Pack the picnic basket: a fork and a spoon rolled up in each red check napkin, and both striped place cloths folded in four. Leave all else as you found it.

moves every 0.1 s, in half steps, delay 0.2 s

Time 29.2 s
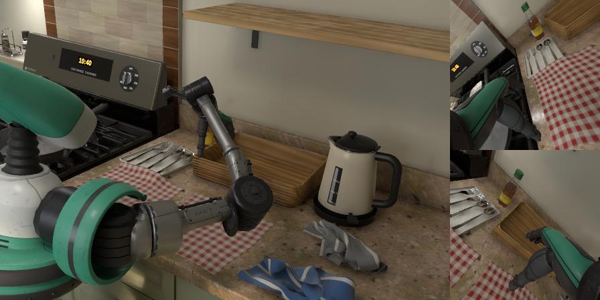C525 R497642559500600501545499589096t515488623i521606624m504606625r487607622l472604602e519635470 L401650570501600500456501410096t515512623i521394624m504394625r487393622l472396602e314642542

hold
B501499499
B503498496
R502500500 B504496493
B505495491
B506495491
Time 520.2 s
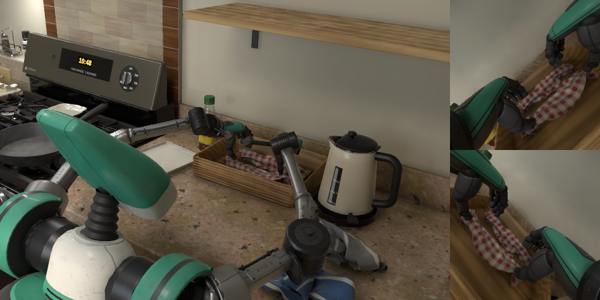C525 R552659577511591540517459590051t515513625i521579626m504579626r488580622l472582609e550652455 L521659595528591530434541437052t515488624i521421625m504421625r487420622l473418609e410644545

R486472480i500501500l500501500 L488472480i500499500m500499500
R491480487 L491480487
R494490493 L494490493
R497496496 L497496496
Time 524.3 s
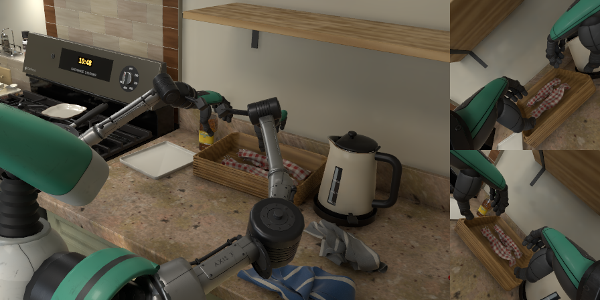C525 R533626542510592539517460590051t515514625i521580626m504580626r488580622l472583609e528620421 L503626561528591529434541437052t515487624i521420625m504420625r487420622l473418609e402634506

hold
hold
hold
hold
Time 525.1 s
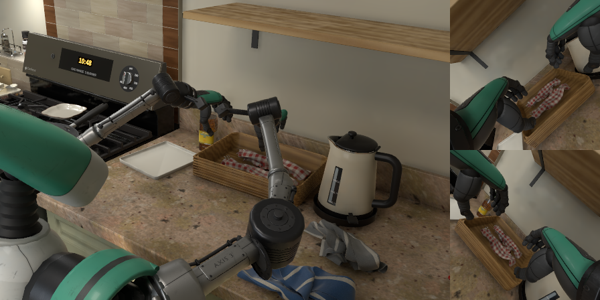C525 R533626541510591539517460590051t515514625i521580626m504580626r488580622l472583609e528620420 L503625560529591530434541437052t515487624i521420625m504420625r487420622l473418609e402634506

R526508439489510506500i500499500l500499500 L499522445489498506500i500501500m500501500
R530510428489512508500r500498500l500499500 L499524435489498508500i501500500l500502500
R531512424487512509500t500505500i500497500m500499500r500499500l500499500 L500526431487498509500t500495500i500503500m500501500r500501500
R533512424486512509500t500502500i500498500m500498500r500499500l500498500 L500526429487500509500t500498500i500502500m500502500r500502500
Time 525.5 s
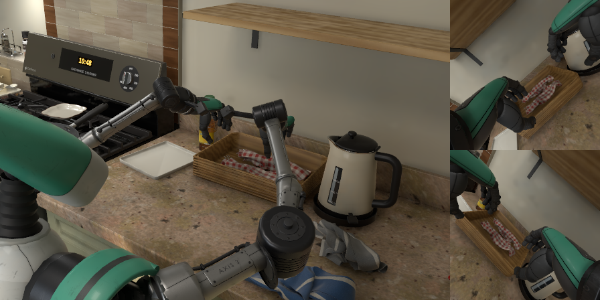C525 R537627532509594534524465591050t515514625i521579626m504579626r488580622l472582609e532621414 L502629551525594525433535434051t515486624i521420626m504420625r487420622l473418609e402636506

R533512424485512507500t500504500i500498500r500499500 L500528431487500509500t500496500i500503500
R533512424485512507500t500500499m500499500r500498500 L498530431487500509500t499500500i500501500m500502500l500501500
R534512426486512509500t500500499m500499500 L498528431487498509500t499500500
R534512426487512509500t499500500i500499500l500499500 L498528431486498511500t499500500i500501500m500502500r500501500l500502500e509504496
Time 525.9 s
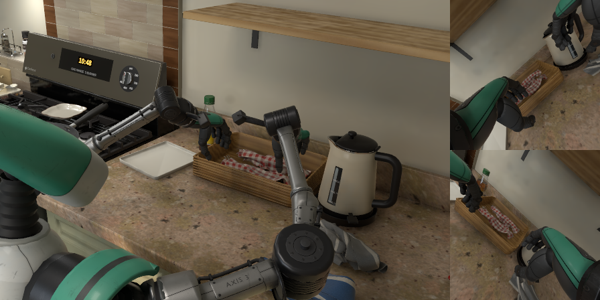C525 R544630515507597525534475591045t515517625i521577626m504577626r488579622l472580609e538621402 L502635536519597517432526431045t515483624i521423625m504422625r487422622l473420609e402639506

R533512424487512509500t500500501m500499500r500499500 L500528431486500511500t501500500
R533510424486514509500t500501501i500499500m500498500r500498500l500498500 L500526431487500509500t501499500r500502500
R534510426485514507500t500504500i500497500r500499500 L498528431487498509500t501495500i500502500l499501500
R532512428487512507500t500501500i500499500m500499500r500499500 L498528433487498509500t500499500i500501500m500501500e511500496
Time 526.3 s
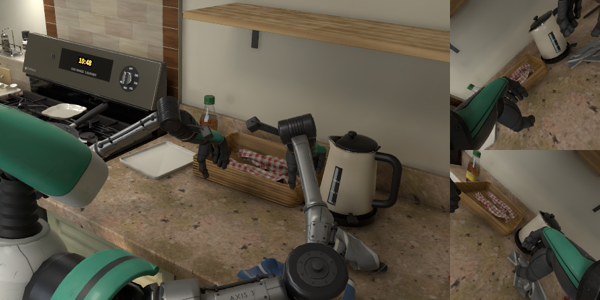C525 R551633499502599516543485589044t515517624i521576626m504577625r488577622l472579609e541623391 L501642521512599508431515429043t514482624i521424625m504424625r487423622l473421609e404641505

R529510435489510506500 L500526439489500508500t500496500i500503500l500501500e504488499
R525508444489508506500 L498520451491500506500t500501500i499500500e500482502
R517504462493506504500 L497512466493500506500i500499500e502488500
R510504478495504503500 L498508480495500503500i500499500
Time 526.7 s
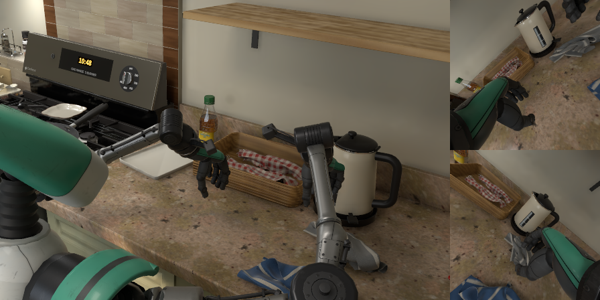C525 R558636483498600507552495585040t515519625i521574626m504575625r488576622l472578609e542624381 L501648507506600500432505427039t515480624i521426625m504425625r487424622l472422609e406642504

R504502489 L500502490
hold
hold
hold
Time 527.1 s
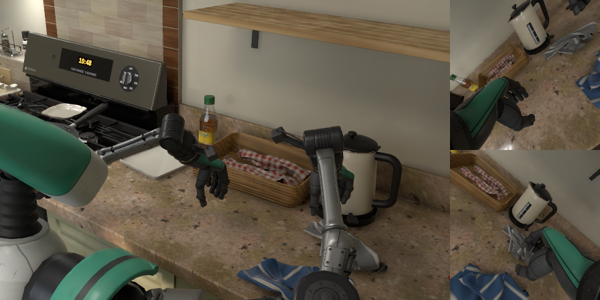C525 R560637477496600503555500584041t515519625i521575626m504575625r488575622l472578609e542624378 L500650501504600497432500427040t515481624i521425625m504425625r487424622l473423609e406641504

R499502494502500500500
R498508488504498497500 L500500500
R495518476505496495500
R491526465507494494500
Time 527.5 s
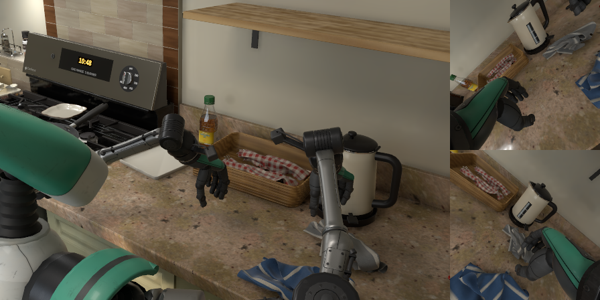C525 R560637476496600504555499584041t515519625i521575626m504575625r488575622l472578609e542624377 L500650501504600497432500427040t515481624i521425625m504425625r487424622l473423609e406641504

R489534455509494494500
R488538449511494494500
R487540446511492494500
R487542446511492494500t500499500i500501500m500501500r500501500l500501500
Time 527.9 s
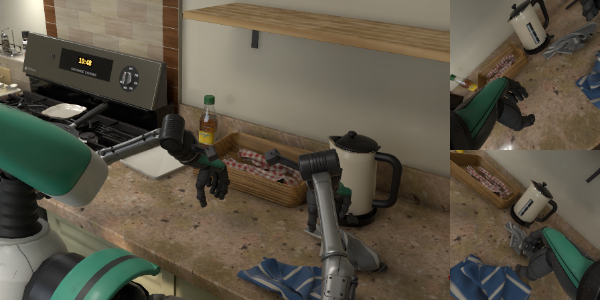C525 R558644469501600509551492586041t515519625i521575626m504575625r488575622l472578609e541627366 L500650501504600497432500427040t515481624i521425625m504425625r487424622l473423609e406641504

R487542446511492492500
R487542446513492491500
R487542446513492493500
R487540448511494494500
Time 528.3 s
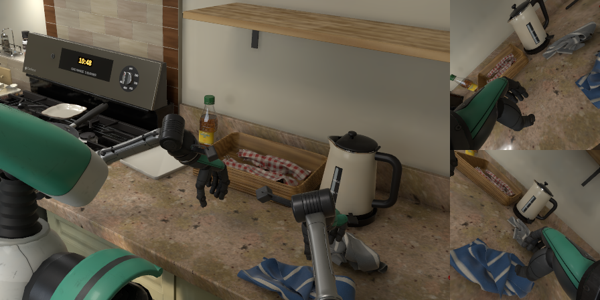C525 R556653458507598518545481587042t515518625i521575626m504576626r488576622l472578609e536631348 L500650501504600497432500427040t515481624i521425625m504425625r487424622l473423609e406641504

R490536453509494494500e456508437
R492532459509494494500t500499500i500501500e456508446
R494522471507496496500
R494516483
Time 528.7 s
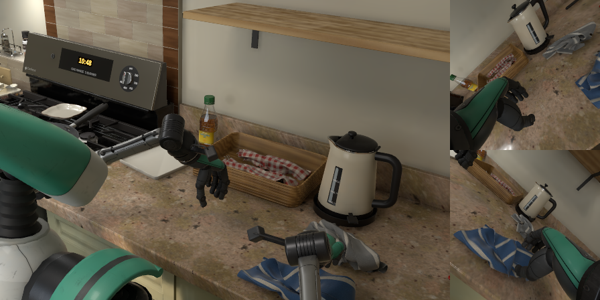C525 R554661447511596526539472587043t515518625i521576626m504576626r488576622l472578609e526632332 L500650501504600497432500427040t515481624i521425625m504425625r487424622l473423609e406641504

R497504495502498500500
R500502498
hold
hold
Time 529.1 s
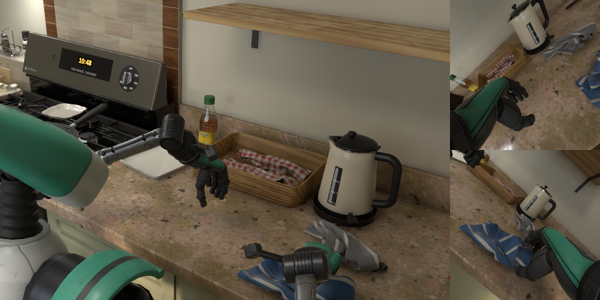C525 R553664444512595529537469587044t515517625i521576626m504576626r488576622l472578609e521632326 L500650501504600497432500427040t515481624i521425625m504425625r487424622l473423609e407641504

R500502500498502498500
R498506500497502496500t500502500i500498500m500499500r500499500l500499500
R494512499497502495500t500501500
R492518500496502491500i500499500r500498500l500498500
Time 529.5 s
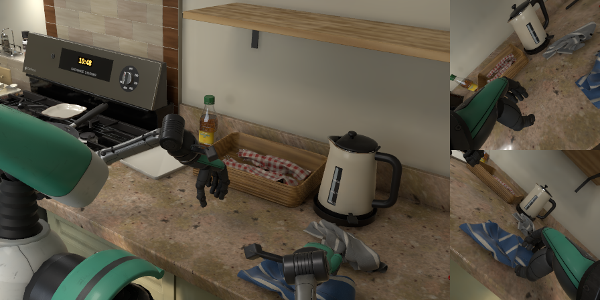C525 R553664444513595528538469587044t515517625i521576626m504576626r488576622l472578609e521632326 L500650501504600497432500427040t515481624i521425625m504425625r487424622l473423609e407641504

R492524500496504489500t501506499i500497499m500498499
R494526501496504489500t500501500i500499500m500499500
R494522501496502493500t500505500i500497500m500499500
R496520501499502494500t500499500i500500501
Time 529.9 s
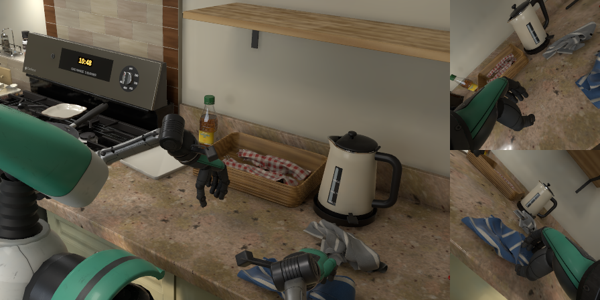C525 R552668444520595525538469587038t515521624i521573625m504574625r488574622l472577609e521631326 L500650501504600497432500427040t515481624i521425625m504425625r487424622l473423609e406641504

R496518501
R498516498i500501500
R500512498
R500510500
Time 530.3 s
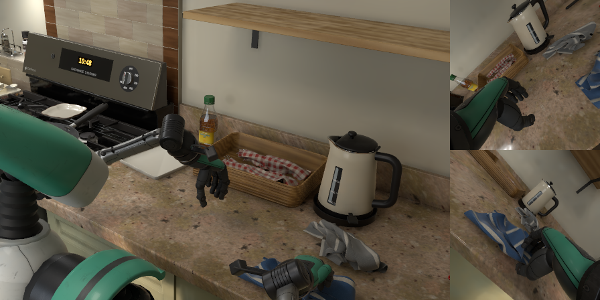C525 R551673444524594524537469587037t515521624i521573626m504574625r488574622l472576609e521631327 L500650501504600497432500427040t515481624i521425625m504425625r487424622l473423609e406641504

R500508500
hold
R500502500
hold
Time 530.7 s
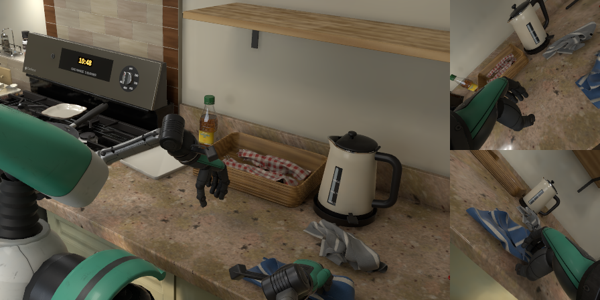C525 R551675444524594524537469587038t515520624i521573626m504574625r488574622l472576609e521631327 L500650501504600497432500427040t515481624i521425625m504425625r487424622l473423609e406641504

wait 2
Rm500499500r500499500l500499500
hold
R500498498t500502500i500498500r500495500l500495500
Rt500506499i500495499m500499500r500494500l500494500
Rt500500501i500499500m499500500r500497500l500497500
R500498498t500506499i500496499m500498499r500496500l500496500
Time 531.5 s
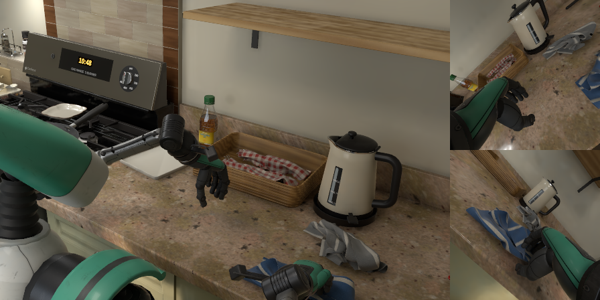C525 R551675444524594524537469587036t515521624i521572626m504573625r488571622l472573609e521631327 L500650501504600497432500427040t515481624i521425625m504425625r487424622l473423609e406641504

Rt500500501i500500501m500498500r500502500l500502500
Rt500505499i500497500r500498500l500498500
Rt501509498i500495499m500497500r500497500l500497500
R500498498t500501500i500499500m500501500r500499500l500499500
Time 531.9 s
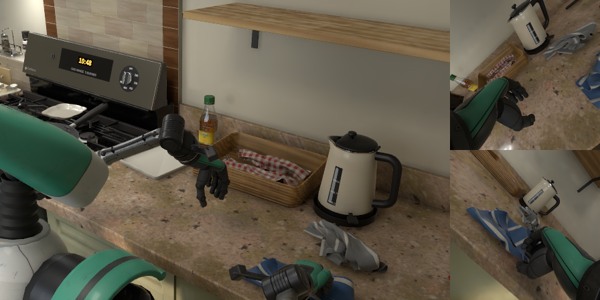C525 R551675444524594524537469587030t515525624i521569626m504571625r488569622l472571609e521631327 L500650501504600497432500427040t515481624i521425625m504425625r487424622l473423609e406641504

Rt500503500i500498500m500499500r500497500l501497500
R500498498t499496501i500500501m500498500r500501500l501501500
Rt500501500i500498500m500499500r500497500l500497500
Rt500498500i500501500m500497500r500501500l500501500
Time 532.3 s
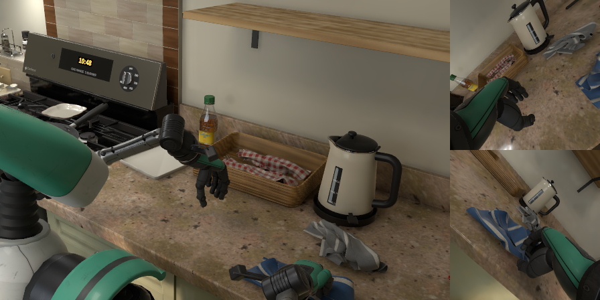C525 R551675444524594524537469587023t515530624i521566625m504570625r488566622l472568609e521631326 L500650501504600497432500427040t515481624i521425625m504425625r487424622l473423609e406641504

Rt500500501i500499500r500499500l500499500
R500498498t500501500i500498500m500501500r500497500l500497500
Rt500507499i500494499m500500499r500496500l500496500
Rt500502500i500499500m500499500r500499500l500499500
Ri500499500
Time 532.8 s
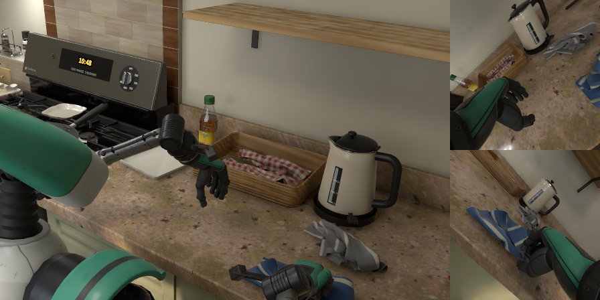C525 R551674443524594524537469587022t515529624i521564625m504568625r488564622l472565609e521631326 L500650501504600497432500427040t515481624i521425625m504425625r487424622l473423609e406641504

R500498498m500497501
Rt500503499i500498499m499500500r500498500l500498500
R500496498t501513496i500493498m500498499r500496500l500496500
Rt500503500i500497500m500495500r500497500l500497500
Rm500496500
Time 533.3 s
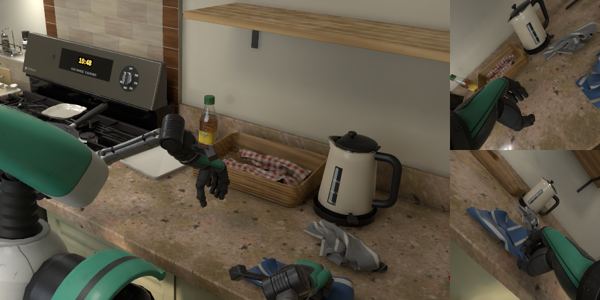C525 R551674443524594524537469587017t515532624i521562625m504565625r488563622l472565609e520631326 L500650501504600497432500427040t515481624i521425625m504425625r487424622l473423609e406641504

R500496500t499497502i500500501m500496500r500498500l500498500
Rt500499500i500501500m500499500r500496500l500497500
R502496498t501510497i500495498m500497499r500495500l500496500
Rt500501500i500499500m500499500r500498500l500498500
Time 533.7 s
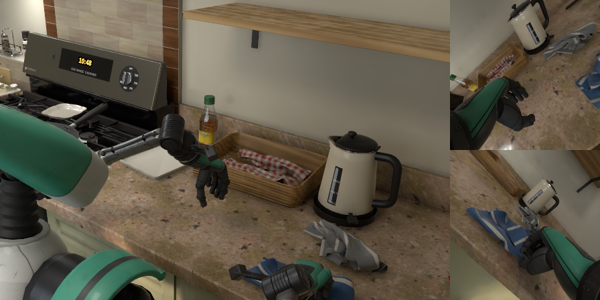C525 R551674443524594524537469587009t515535624i521559625m504561625r488559622l472561609e520631326 L500650501504600497432500427040t515481624i521425625m504425625r487424622l473423609e406641504

R500498498i500501500r500499500l500498500
Rt501508497i499496499m500498499r500499500
R500498500t503522491i499489496m500494498l500498500
R500498500t503526488i499486495m501493497
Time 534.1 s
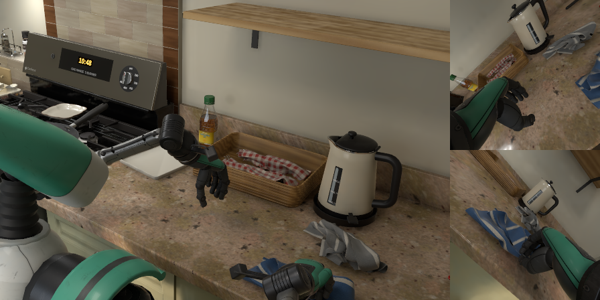C525 R551673443524594524537469587005t515538623i521557625m504559625r488556622l472558609e520631325 L500650501504600497432500427040t515481624i521425625m504425625r487424622l473423609e406641504

Rt503519490r500499500
Rt503517491i500486495m500496499r500498500l500499500
R500498500l500499500
Rt503516492i499485494m500496499r500498500l500498500
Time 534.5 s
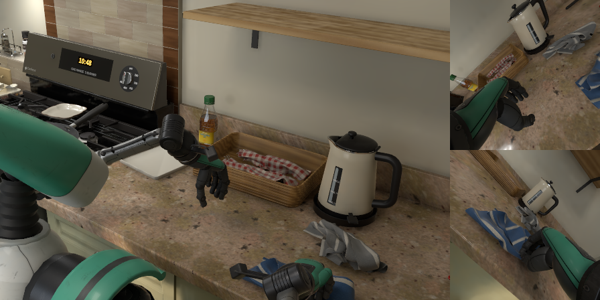C525 R551673443524594524537469587000t515549620i520556625m505554623r488555622l472556609e520631325 L500650501504600497432500427040t515481624i521425625m504425625r487424622l473423609e406641504

Rt503517492m500496499
Rt503517491r500498500
Ri498485494m500495498l500499500
Rt504517491l500499500
Rm501495498
R498498500t504515492i498486494m501496498
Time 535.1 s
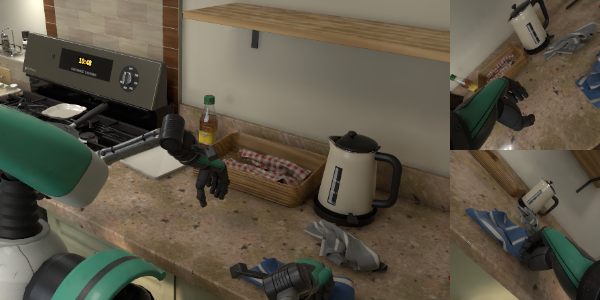C525 R551673443524594524537469587000t515550620i522555625m504553623r488551622l472553609e520631325 L500650501504600497432500427040t515481624i521425625m504425625r487424622l473423609e406641504

Rt502504498i499493497m501500500r500503500l500503500
Rt501491503i500500499m500504501r500506500l500505500
Rt500487504i500502500m500505502r500506500l500505500
Rt500485504i500505501m500507502r500507500l500506500
R500498500i500504501m500505501l500505500
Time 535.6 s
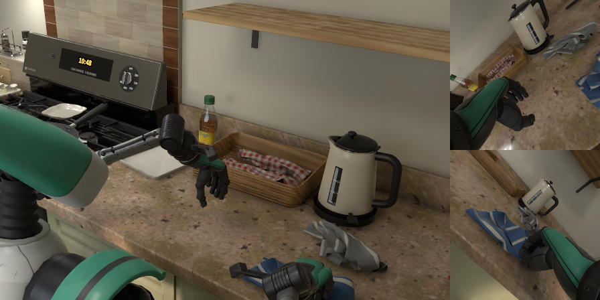C525 R551673443524594524537469587000t515548621i521556625m504553624r488554622l472556609e520631325 L500650501504600497432500427040t515481624i521425625m504425625r487424622l473423609e406641504

hold
hold
R498498500t500496500i500504500m500503500r500504500l500504500
R498498502t500497500
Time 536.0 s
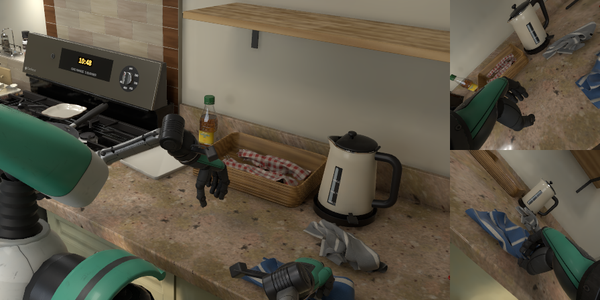C525 R551673443524594524537469587011t515533625i521560626m504560625r488561622l472562609e520631326 L500650501504600497432500427040t515481624i521425625m504425625r487424622l473423609e406641504

Rt500496500i500504500m500504500r500504500l500504500
R500498502t500496500i500504500m500504500r500504500l500504500
hold
hold
